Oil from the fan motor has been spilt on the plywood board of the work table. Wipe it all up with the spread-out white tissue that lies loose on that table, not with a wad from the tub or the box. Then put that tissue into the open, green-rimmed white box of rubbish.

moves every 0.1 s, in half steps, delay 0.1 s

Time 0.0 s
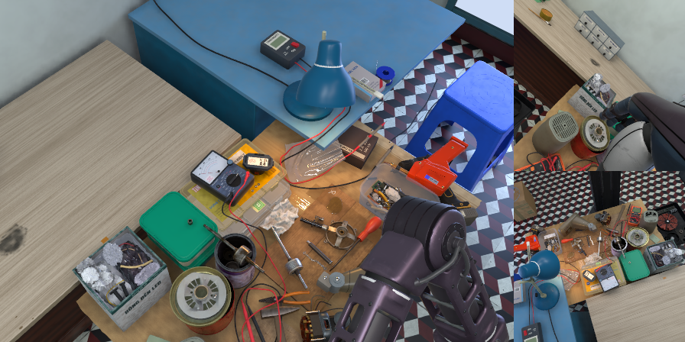C556 R508709285500600500424500565081t513490603i518589604m503590605r489590602l476588586e562647325

hold
R500502497497500500500
R501504493489504500500
R503510483473510496500
R505514472453518493500e498516531
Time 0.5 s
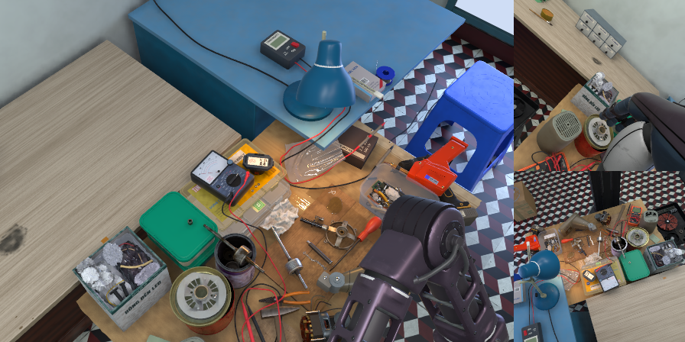C556 R509709284500600494425504566081t513490603i518589604m503590605r489590602l476588586e562647326

R505516460433528491500e498524545
R506510450415540487500e499534558
R504496442397552480500e498548571
R498476442382564472500e500558581
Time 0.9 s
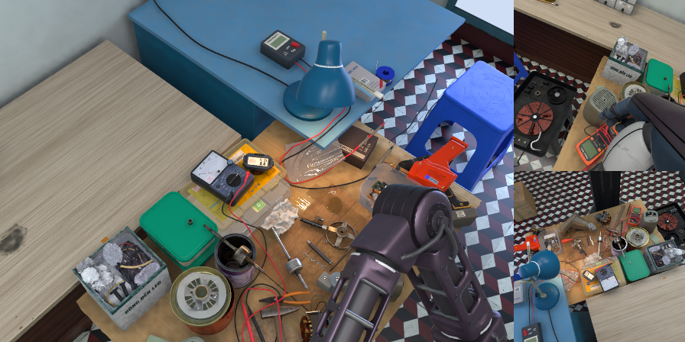C556 R510711274500585447442543569081t513490603i518589604m503590605r489590602l476588586e561652334

R488452452371576458500e504570585
R473430473361586442500e511582589
R453414508352594428500
R433408549342600413500
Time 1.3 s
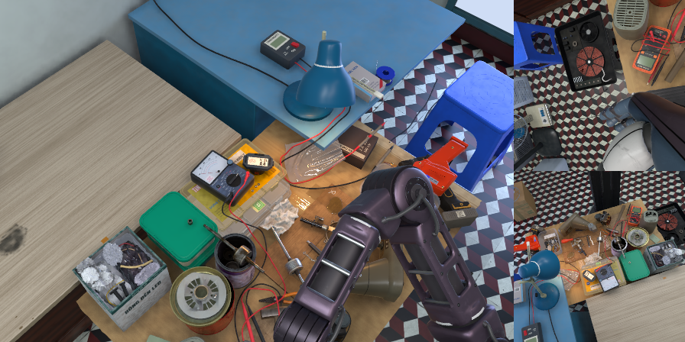C556 R505698265471515405494598518081t513490603i518589604m503590605r489590602l476588586e562665350

R416420600336600402500
R406448651329598392500
R406490693325594388500
R419542723323590392500
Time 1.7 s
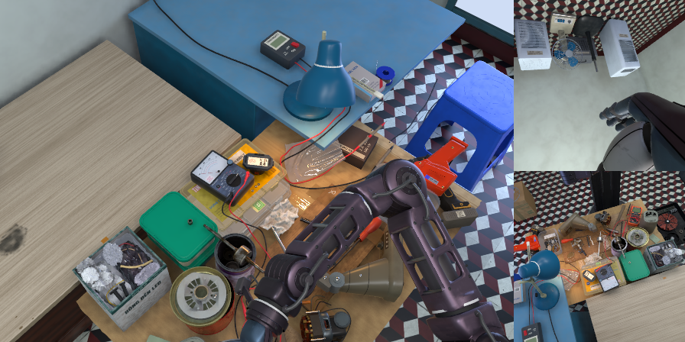C556 R486683289410475464524540411081t513490603i518589604m503590605r489590602l476588586e569686366

R443596738322588399500e570616540
R477644744326592409500e584608532
R516682750338600423500e592596520
R561710752365608435500e602586510
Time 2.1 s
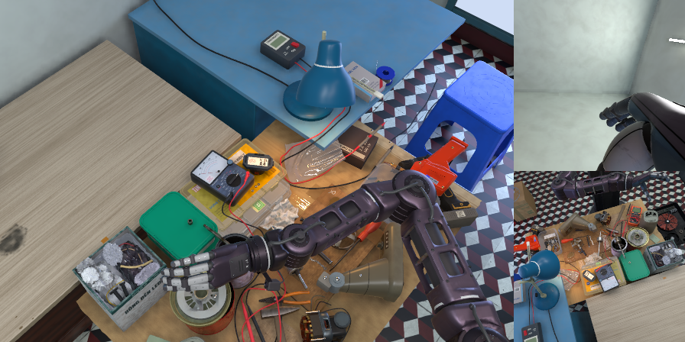C556 R477707340411540521456433440081t513490603i518589604m503590605r489590602l476588586e583708375

R605718739398610445500
R640710706423604450500
R662690666437596455500
R668662625450586460500
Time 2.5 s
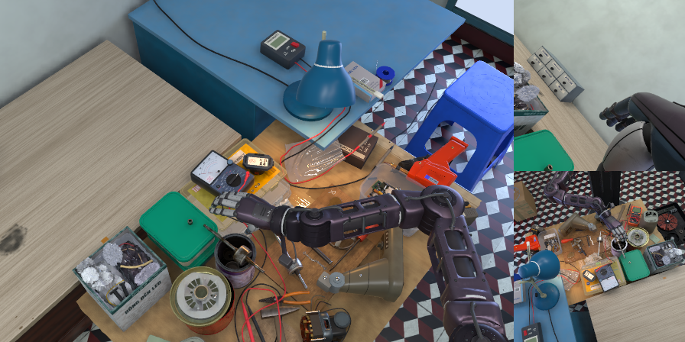C556 R501750385454585526423447535081t513490603i518589604m503590605r489590602l476588586e604722376

R660630591461574465500
R635596559473558471500
R605568538483544478500
R568540522490528485500e524506493
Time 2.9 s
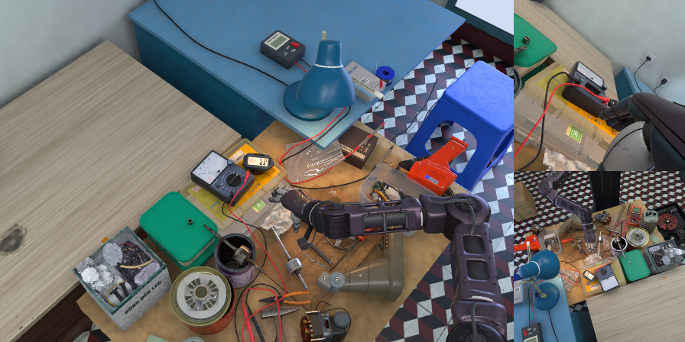C556 R532775402484597517442477578081t513490603i518589604m503590605r489590602l476588586e618726373

R533518510e510506496
R509504503499504496500e504504499
hold
hold
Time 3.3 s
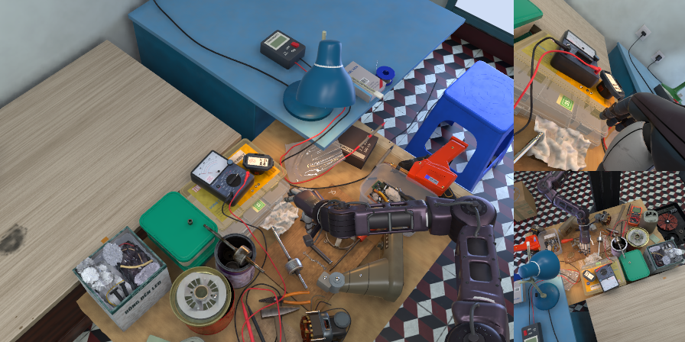C556 R538779404491599515449483584081t513490603i518589604m503590605r489590602l476588586e621726372

hold
R500498497
Rt500502501i500498501m500498500r500498500l500498501
R496504499t500504501m500499500r500497500
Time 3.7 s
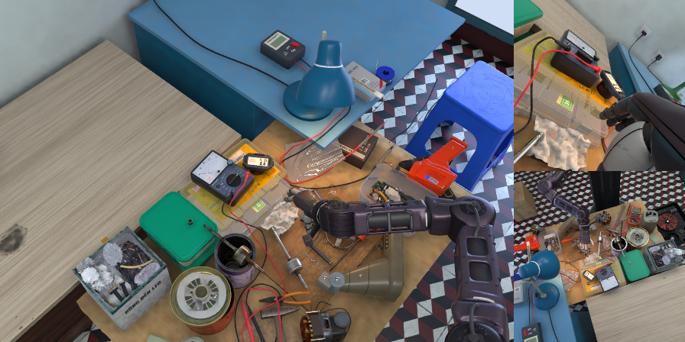C556 R538779404491599515449483584081t513490603i518589604m503590605r489590602l476588586e621727372

R493514501t500501500i500499500m500499500
R492520503t500504501i500498500r500496500l500498501
R492522503t500509502i500496501m500497500r500494500l500496502
R490522502t500505500i500494500m500495500l500499501
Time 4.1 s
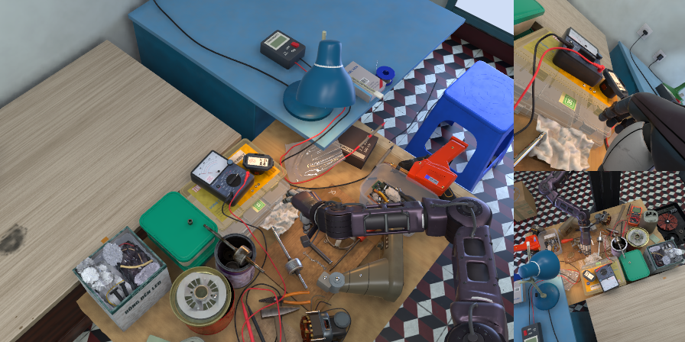C556 R537782404491599515449483584081t513494604i518586605m503588605r490585602l476585587e620728372

R490522502t500504500i500494500m500495500r500495500l500499501
R492522503t500501499i500496500m500495500
R492522503t500504500i500495500m500495500r500495500l500497501
R492520503m500495500l500496502
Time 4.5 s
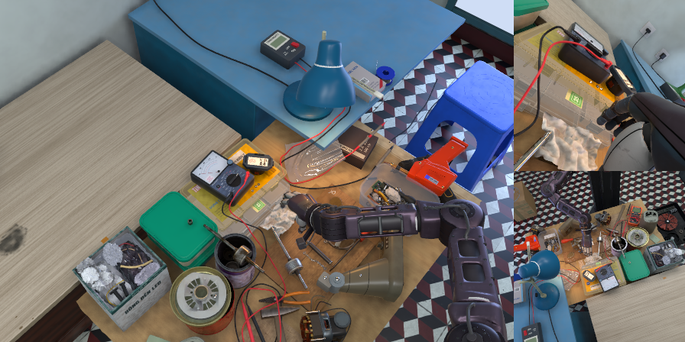C556 R535787405491599515448483584069t513500605i518579605m503582605r490579602l476583588e617730372

R492520503t500505500i500495500m500495500r500495500l500495502
R492520503i500496500m500495500r500496500l501494502
R490520502t500504500i500495500m500495500r500495500l501496502
R492520503t500504500i500496500m500495500r500496500l500494501
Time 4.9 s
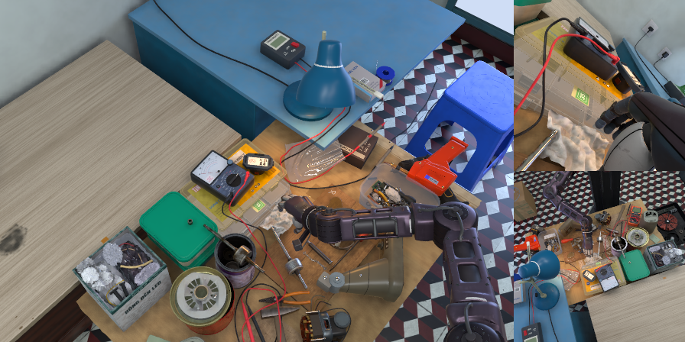C556 R534791406491599515449483584057t513505605i517573605m503576605r490574602l477577591e615733372

R490522502t500504500i500495500m500495500r500495500l500493501
R492522503t500504500i500496500m500495500r500496500
R492522503t500504500i500496500m500495500r500496500l500497500
R493522501t499500500i500499500m499500500r500498500
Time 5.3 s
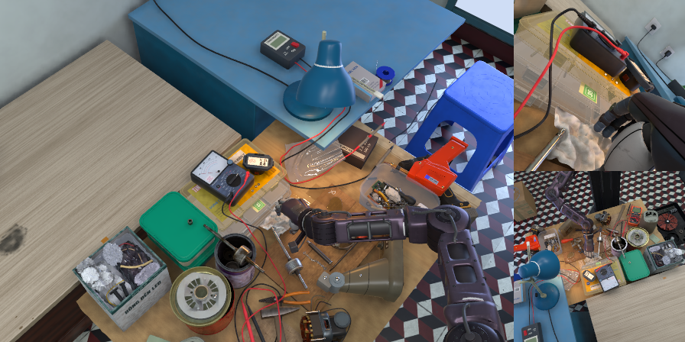C556 R532796407491599515449483584047t513509605i517568605m504570605r490568602l477569592e612735372

R497526500t500505500i500497500m500499500r500498500l500499500
R499530499t500499500i500499500l500499500
R499530499t500505500i500497500m500498500r500497500l500497500
R497522500m500495500l500497500
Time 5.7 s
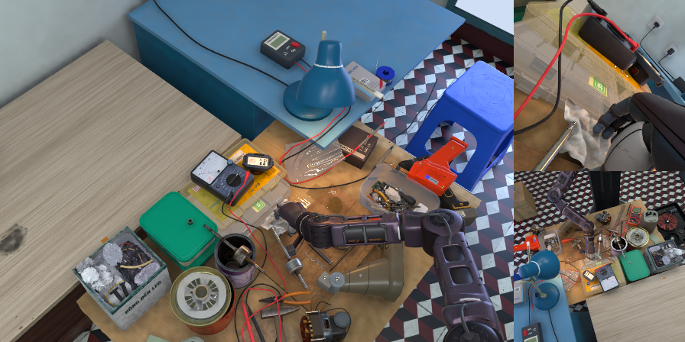C556 R531802407491599515448483584043t513511605i517565605m503568605r490566602l477568592e610738371

R496510501t500501500i500499500m500499500r500495500l500495500
R493506501t500505500i500497500m500499500r500495500l500495500
R492506503t501511498i500494499m500498499
R493506504t502515498i500493499m500497499
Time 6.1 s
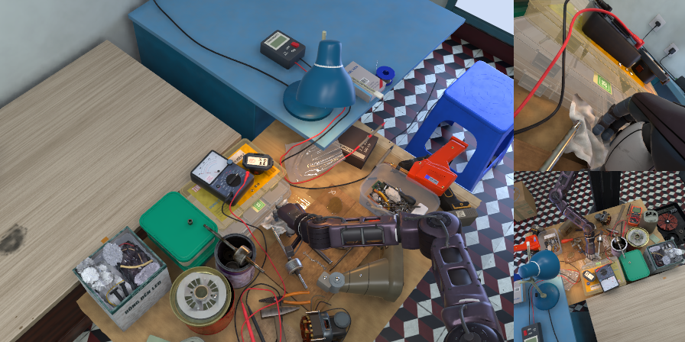C556 R530803408491599515448483584039t511513605i517562605m503566605r490560602l477562592e609740370

R494506506t502516497i500493499m500495499r500498500l500498500
R496502507t501511498i500494499m500495500r500497500l500497500
R497500506t501507498i500494499m500495500r500496500l500496500
R497498503t500505499i500495499m500495500r500495500l500495500
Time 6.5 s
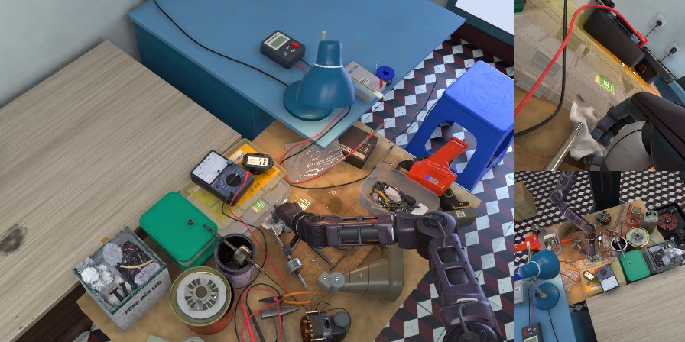C556 R529804409491599515449483584014t513530602i517554604m503560604r490557602l477559592e608741370

R499498501t500504499i500496499r500496500l500496500
Ri500497500m500497500r500496500l500496500
Rt500503500i500497500m500497500r500497500l500497500
Ri500497500m500497500r500497500l500497500
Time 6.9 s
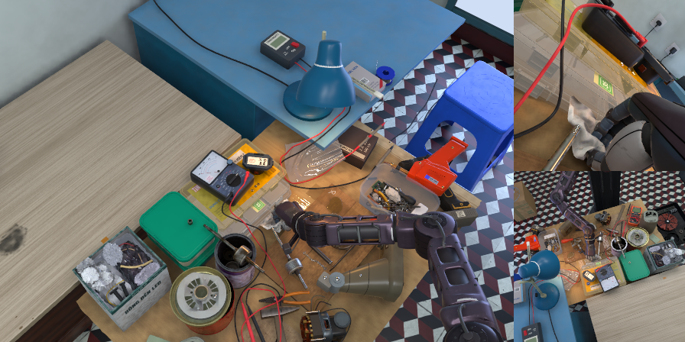C556 R529804410491599515449483584005t514535601i517549603m503555604r490552602l477554592e607741370

Rt500503500i500497500m500497500r500497500l500497500
Rt500503499i500497499m500497499r500497500
Rt500504499i500496499m500497500r500497500l500497500
Rt500505499i500495499
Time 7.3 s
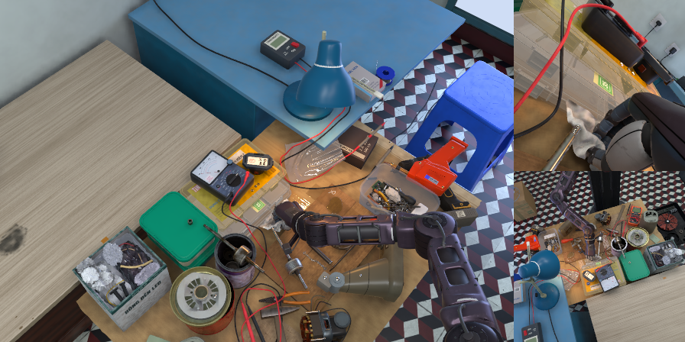C556 R529804410491599515449483584001t514536601i517548604m503552604r490549602l477551592e607741370

Rm500498500
Rt500505498m500498499r500498500l500498500
Rt501506497i499493498m500497499r500498500l500498500
Rm500498500r500498500
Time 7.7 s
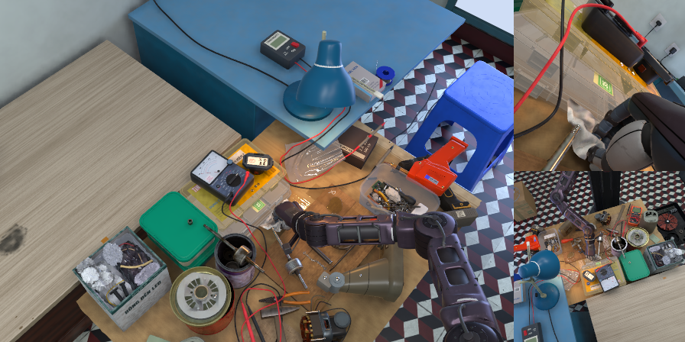C556 R529804410491599515449483584000t513536602i518547604m503549604r490546602l476548592e607741370

hold
R500498497t501507498l501499500
Rm500499500r500499500
Ri500493498l500499500
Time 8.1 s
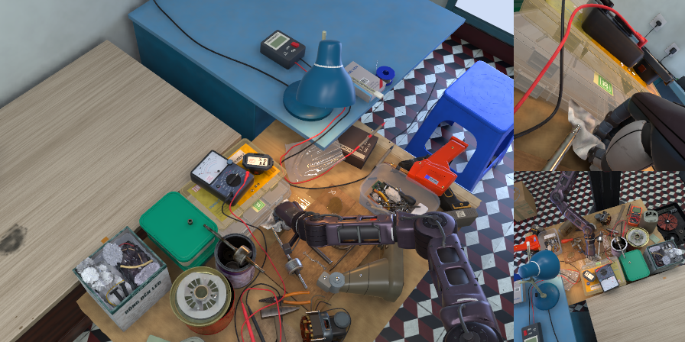C556 R529804410491599515449483584000t513536602i517547605m503548604r490545602l477546592e607741370

Rt501508497r500499500l500499500
Rm500498499r500499500l500499500
Ri500492497r500499500l500499500
Rt501508497
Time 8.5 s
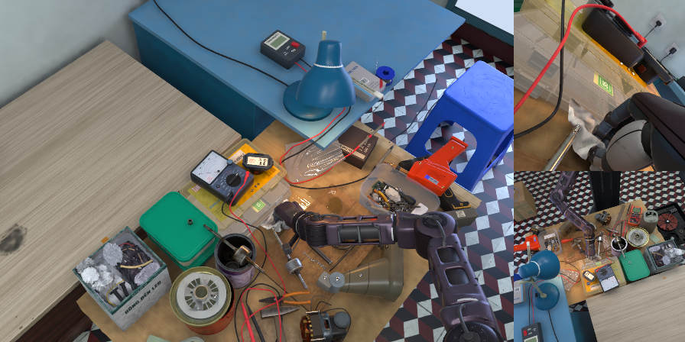C556 R529804410491599515449483584000t513536602i518547605m503547604r490544602l477545592e607741370

R499496499m500499500e500492503
R499482501500504500500e497486506
R497464509500508500500t501508497r500499500l500499500
R499454516500510500500
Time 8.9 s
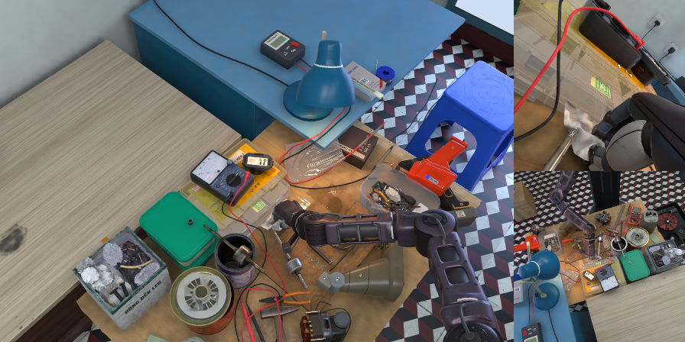C556 R529802410491599515450483585000t513537602i518547605m503546604r490543602l477545592e607739371

R502450521500512500500
R507450530500514500500m500499500
R510446538500514500500
R512446542500514500500
